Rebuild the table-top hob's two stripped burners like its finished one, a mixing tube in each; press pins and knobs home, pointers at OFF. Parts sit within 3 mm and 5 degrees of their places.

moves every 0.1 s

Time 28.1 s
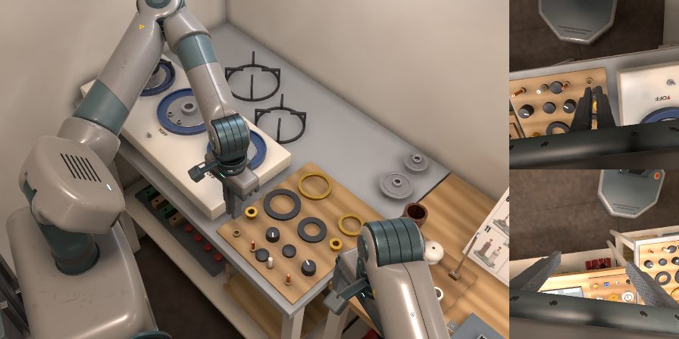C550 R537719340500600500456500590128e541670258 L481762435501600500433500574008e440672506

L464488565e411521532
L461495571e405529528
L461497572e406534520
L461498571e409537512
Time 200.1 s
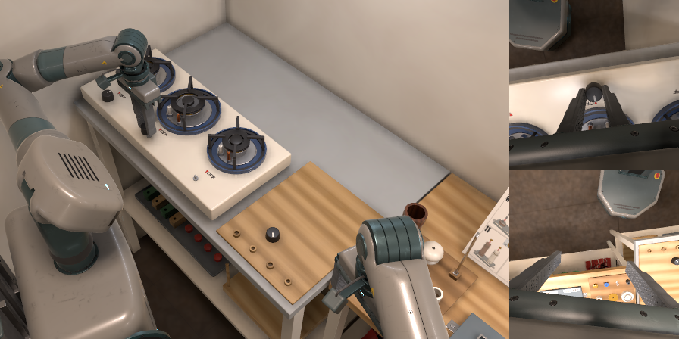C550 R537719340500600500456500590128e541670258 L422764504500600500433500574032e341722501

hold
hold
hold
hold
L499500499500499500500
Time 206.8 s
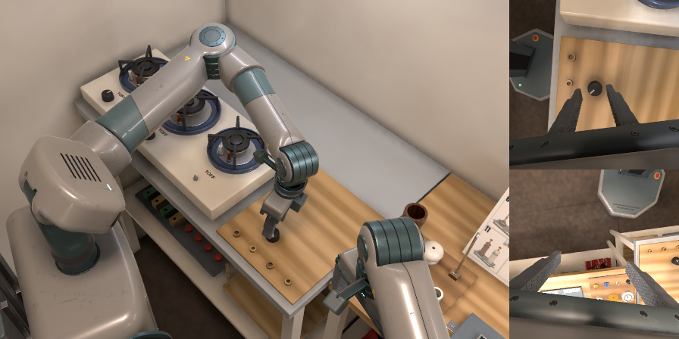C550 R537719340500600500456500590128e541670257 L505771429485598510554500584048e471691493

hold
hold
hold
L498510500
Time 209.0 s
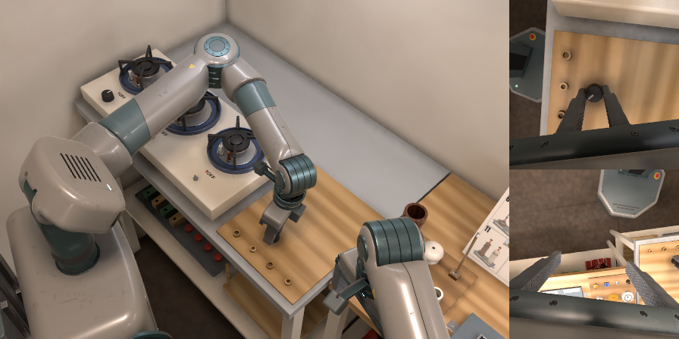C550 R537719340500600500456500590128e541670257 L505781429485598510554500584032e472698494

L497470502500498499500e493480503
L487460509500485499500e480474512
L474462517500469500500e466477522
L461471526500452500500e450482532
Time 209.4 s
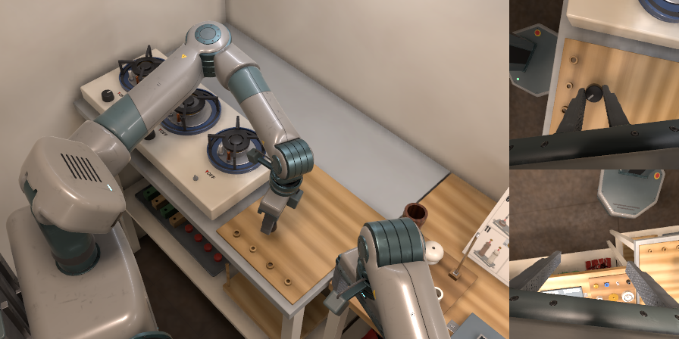C550 R537719340500600500456500590128e541670257 L502770431485599507541499591032e466690497

L453480532500442501500e437489538
L450487534500436501500e427496540
L450489535500434501500e420499537
L450489535500434500500e412502533
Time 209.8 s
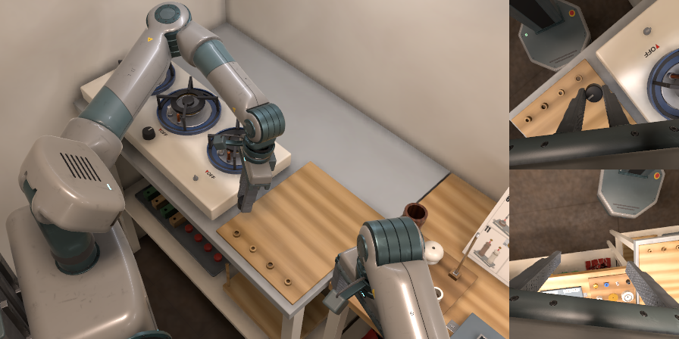C550 R537719340500600500456500590128e541670257 L486765443484599495470500595032e442687510

L451489535500434500500e406505528
L451489535500434500500e402508521
L452490535500434501500
L454491534500435501500
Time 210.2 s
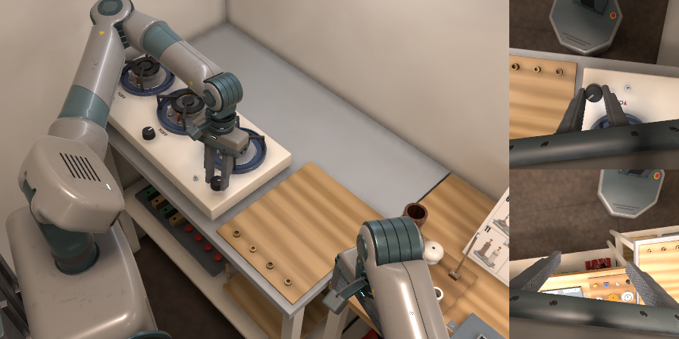C550 R537719340500600500456500590128e541670257 L469761455493599485411501546032e408689519

L458495532500439501500
L468506524500455501500
L479515515500472501500
L489515507
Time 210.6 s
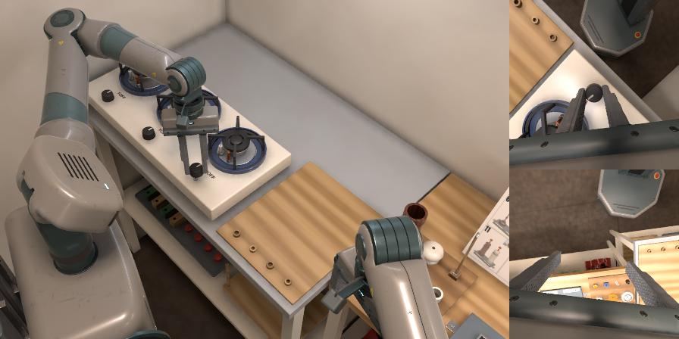C550 R537719340500600500456500590128e541670257 L457762465502598482401500489032e382698519

hold
hold
hold
hold
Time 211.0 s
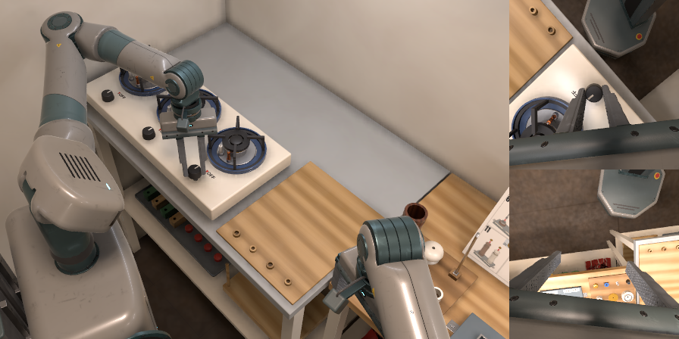C550 R537719340500600500456500590128e541670258 L456764465502598483401499485032e381700518

hold
L500499499
L501499498
hold
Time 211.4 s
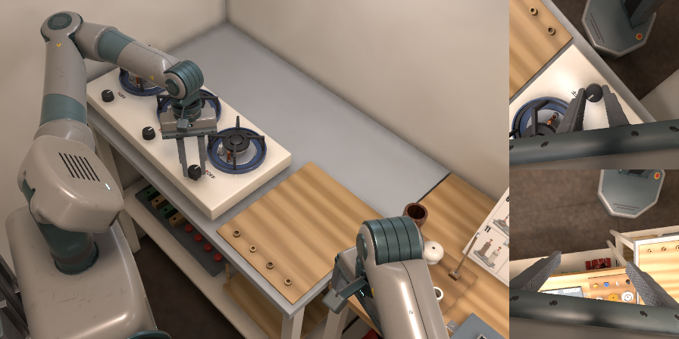C550 R537719340500600500456500590128e541670258 L456764465502598483401500485032e381699518

hold
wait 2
L499501500
L499503500
L499504500500499500500
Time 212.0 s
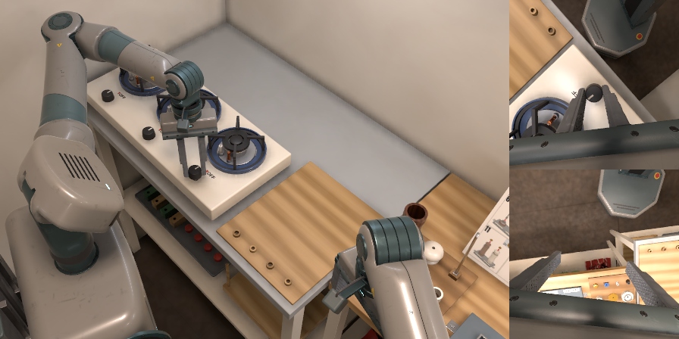C550 R537719340500600500456500590128e541670258 L457765465502598483401500485032e381700518

L499504500
L499504499
L499503499
L499503499
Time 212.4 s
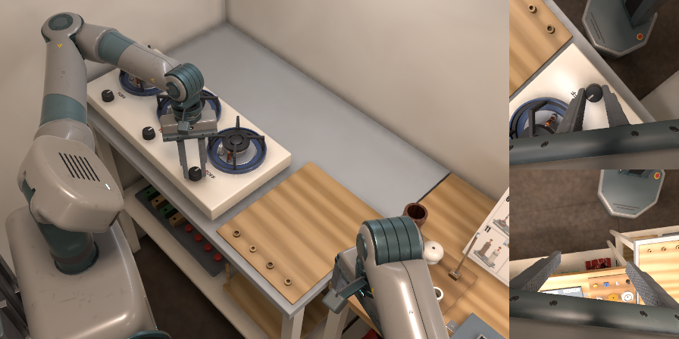C550 R537719340500600500456500590128e541670258 L456766465502598483401499484032e381700518

hold
L499501499
hold
hold
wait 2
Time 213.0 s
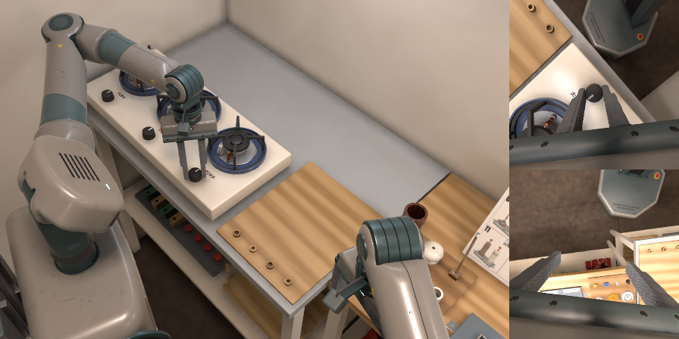C550 R537719340500600500456500590128e541670258 L456767465502598483401500484032e381700518

L499509499
L499516499
L499516499
L499511499
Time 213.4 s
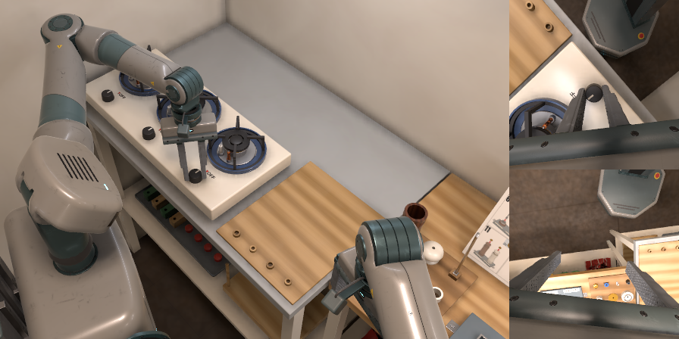C550 R537719340500600500456500590128e541670258 L456769466503598483401500484032e380701518

L499505499
L499498499
L499497499500500500500e500495500
hold
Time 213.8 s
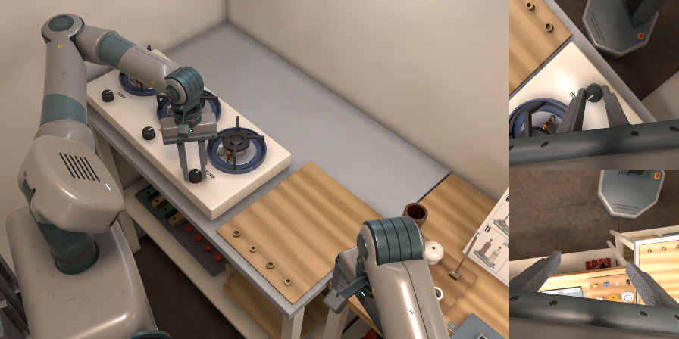C550 R537719340500600500456500590128e541670258 L456769466503598483401500484032e380701518

hold
hold
hold
L499497498500500500512
hold
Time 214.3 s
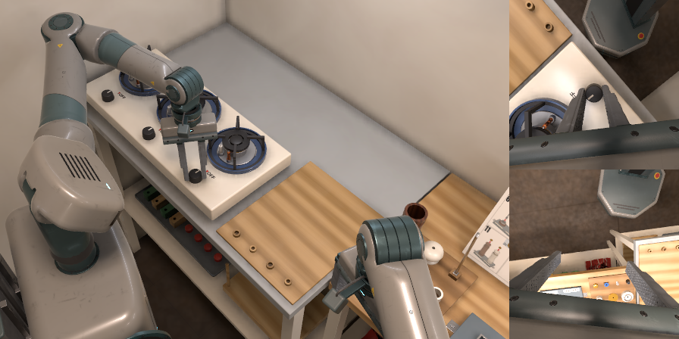C550 R537719340500600500456500590128e541670257 L456769465503598483401500484041e380700518

L499497499
hold
hold
hold
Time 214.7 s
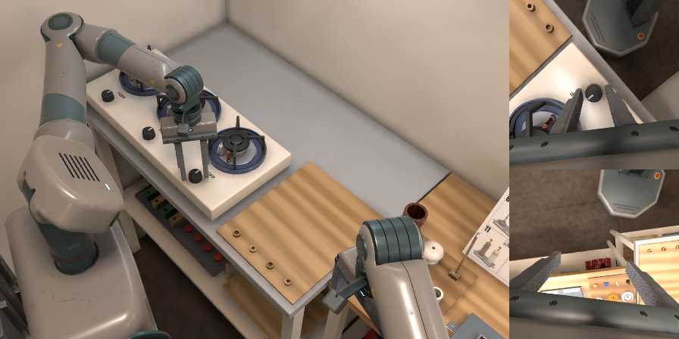C550 R537719340500600500456500590128e541670257 L456768465503598483401500484044e380700518

hold
L499486499
L500473498500500500525
L503457495
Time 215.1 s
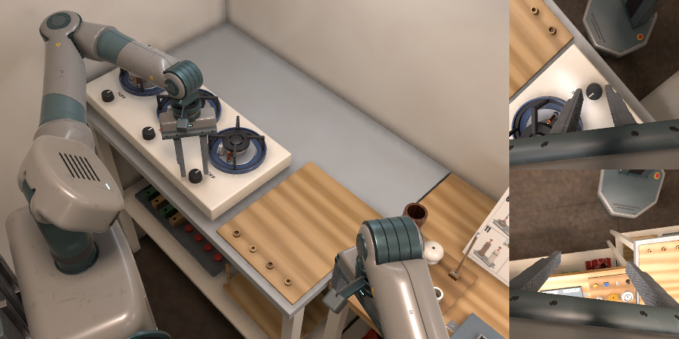C550 R537719340500600500456500590128e541670258 L456763465503598483401500484059e380699518

L506449491
L512442486
L515441482e530463498
L515449482e529465497
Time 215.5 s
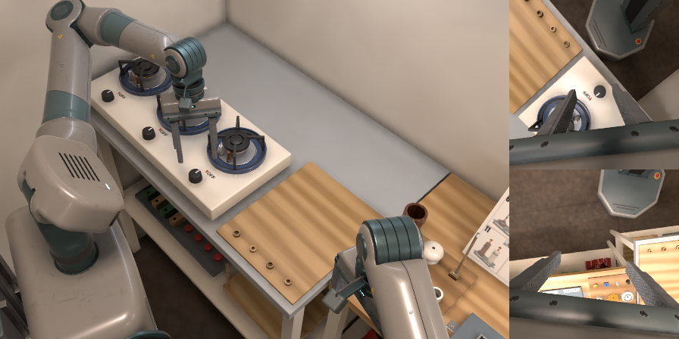C550 R537719340500600500456500590128e541670258 L461744461503598483401500484069e387690518

L511460485
L506476490
hold
hold
